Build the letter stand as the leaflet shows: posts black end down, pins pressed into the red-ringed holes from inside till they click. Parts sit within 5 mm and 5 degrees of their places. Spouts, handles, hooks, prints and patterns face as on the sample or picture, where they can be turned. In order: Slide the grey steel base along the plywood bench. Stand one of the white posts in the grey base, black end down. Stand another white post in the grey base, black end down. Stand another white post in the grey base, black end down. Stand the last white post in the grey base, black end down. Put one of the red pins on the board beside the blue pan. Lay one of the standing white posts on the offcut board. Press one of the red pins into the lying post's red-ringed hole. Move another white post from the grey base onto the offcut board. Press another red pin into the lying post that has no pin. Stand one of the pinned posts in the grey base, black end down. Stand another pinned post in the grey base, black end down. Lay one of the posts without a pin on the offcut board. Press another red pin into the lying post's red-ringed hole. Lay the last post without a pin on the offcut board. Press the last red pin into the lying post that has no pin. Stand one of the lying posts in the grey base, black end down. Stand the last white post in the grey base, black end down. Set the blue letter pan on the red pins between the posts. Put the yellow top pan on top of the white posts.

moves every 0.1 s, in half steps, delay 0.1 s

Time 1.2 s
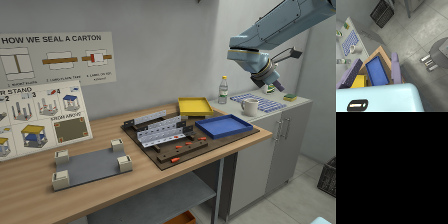C523 R593548412574562526510528405072e592481336

hold
R500496500
R500482500e500482500
R500466500e500464500
R500454500e500456500
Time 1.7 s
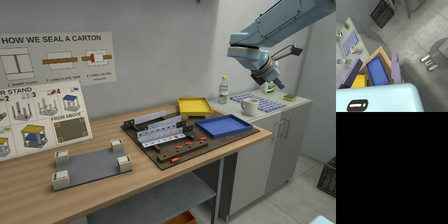C523 R593543412574562526510528405072e592477336

R500448500e501456496
R500450500e502458498
R500456500e500458500
R500462500e498460502
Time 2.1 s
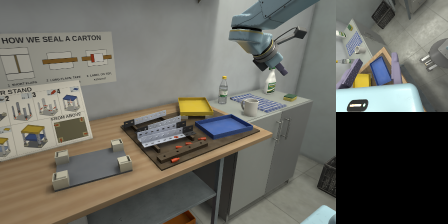C523 R593533412574562526510528405072e592467336

R500466500e498460502
R502478500e499466506
hold
hold
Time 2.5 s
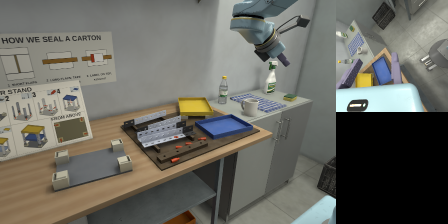C523 R593528412574562526510528405072e592461336

hold
hold
hold
B502500502
B510500510
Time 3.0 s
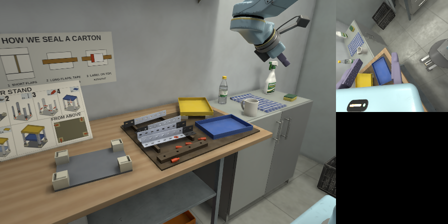C523 R593528412574562526510528405072e592461336

B523500523
B536500536
B546498545
R498500500 B553496553
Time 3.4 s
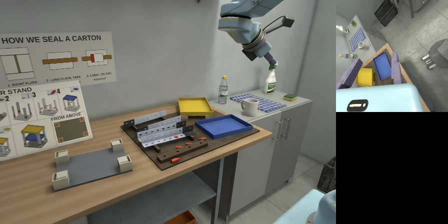C523 R578528420572562532518528406072e581461347

B558495559
B560492562
B545491562
B518495558
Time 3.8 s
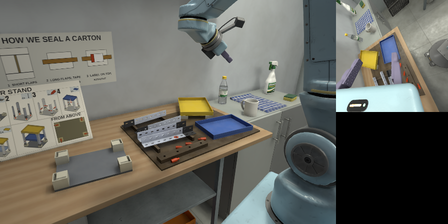C523 R550528434566562543532528410072e567461360

B500500553
B498501544
B499501534
B500500522
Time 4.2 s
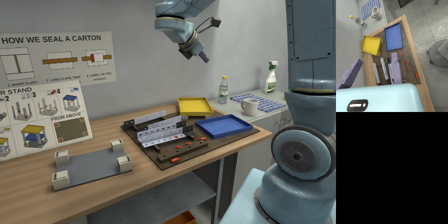C523 R532528430559562553546528416072e561461360

B500500510
hold
hold
hold
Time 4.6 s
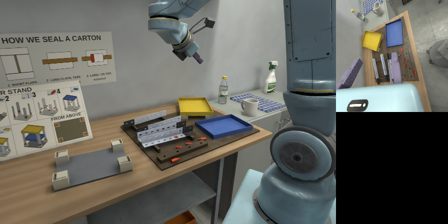C523 R528528428556562555549528418072e560461359

hold
hold
R492504499498496498490
R482510501495492497500
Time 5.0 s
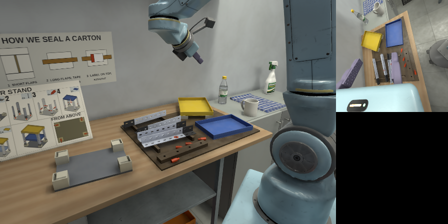C523 R528528428556562555549528418072e560461359

R464520499493484495500
R449528499491478493500
R437536497487472492500
R427544497485468492500
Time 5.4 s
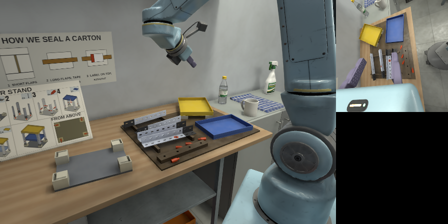C523 R521532428553562558559522422062e556462361

R422550495485466492500
R420552494487466492500
R418554492487466494500
R416558490485464494500
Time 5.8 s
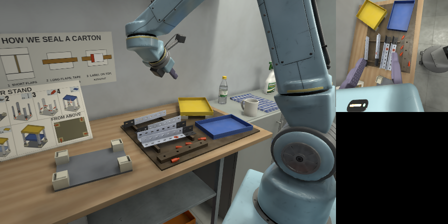C523 R502544427540566563580508440062e543467369

R414560490485464494500
R416560490487466496500
R411566487487464496500
R409566485490464498500
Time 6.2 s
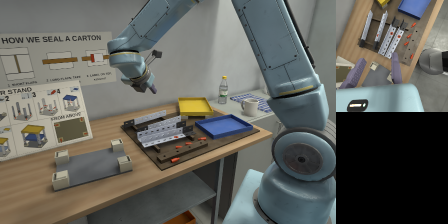C523 R483557424526571565593499463062e531474375

R409564487490466499500
R409564485490468499500
R409562485492468499500e446548528
R405560484494466501500e445552526
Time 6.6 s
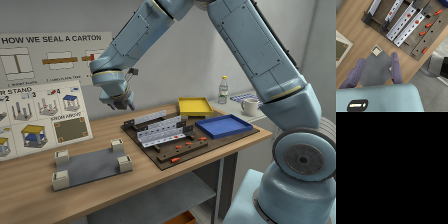C523 R463571421512576564599495488062e519483380

R405556486496468503500
R403556486496470503500
R401552486498470502500
R399548487501470504500
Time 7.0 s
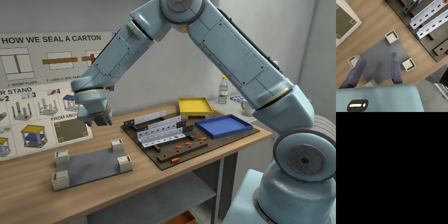C523 R445582418498578562600496508062e510492383

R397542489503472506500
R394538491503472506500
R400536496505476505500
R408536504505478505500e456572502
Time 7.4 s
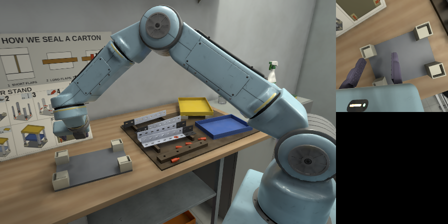C523 R420593415481577561595498532062e495510382

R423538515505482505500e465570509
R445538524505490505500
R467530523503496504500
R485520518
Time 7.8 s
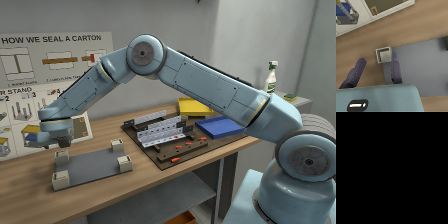C523 R405602418473574561591500541062e489524384

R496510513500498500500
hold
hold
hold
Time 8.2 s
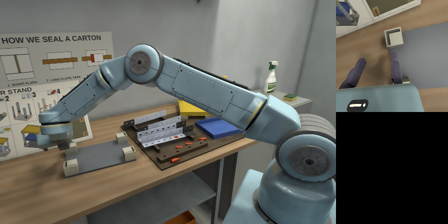C523 R404604420472574561591500542062e488525384

hold
hold
R508498497
R519498489502500502500
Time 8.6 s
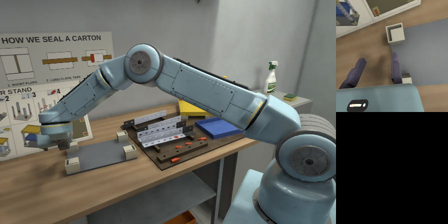C523 R404604419472574561591500542062e488524384

R535494479
R548494469
R559492461502500500500
R566494456e527444490
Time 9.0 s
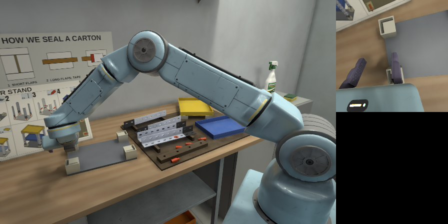C523 R412603414471573561591500543062e491517383

R565494458500500500500
R556496468498500500500
R541496474498498498500
R524498484
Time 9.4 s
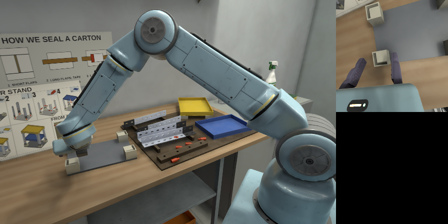C523 R425601406470574561590500543062e496507380

R511500494
hold
hold
hold
R492504503
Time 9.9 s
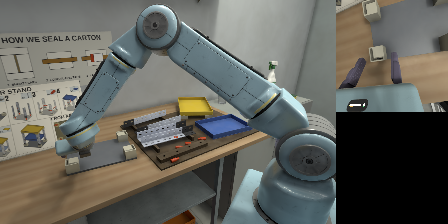C523 R428601405471574561590500544062e498504380

R485508506
R475518508500502500500
R469528509
R475538506500502500500
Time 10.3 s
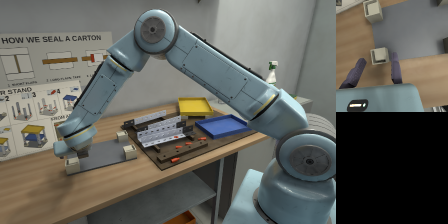C523 R424604406471574561590500543062e494510380

R484542504
R490540499
R492536497
R493524497
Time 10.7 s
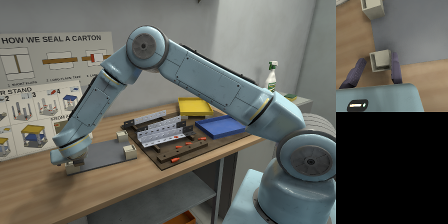C523 R420612407472574561591500542062e491515380

R496512499
R498504498
hold
R500502500
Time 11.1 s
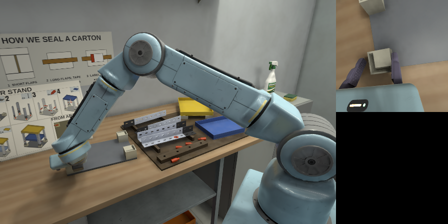C523 R419615406472574561591500542062e489518380

hold
R500500500500500498460
R500500500500500498460
R500500500500500500460
R500500500500500502460
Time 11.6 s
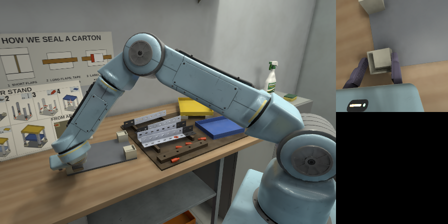C523 R419615406472574561591499542050e489518380

R500500500500500500460
R500500500500500500490
R500500500500500500490
R500500500500500500490
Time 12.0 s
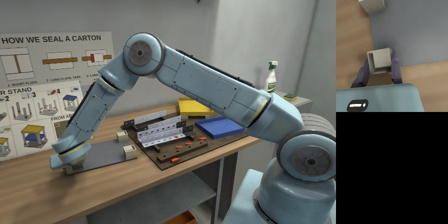C523 R419615406472574561591500542042e489518380

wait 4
R503500495
R507500491e502498502
R515498482500498500500e504492499
R524498470500496500500e505482491
R534498459500496498500e506476483
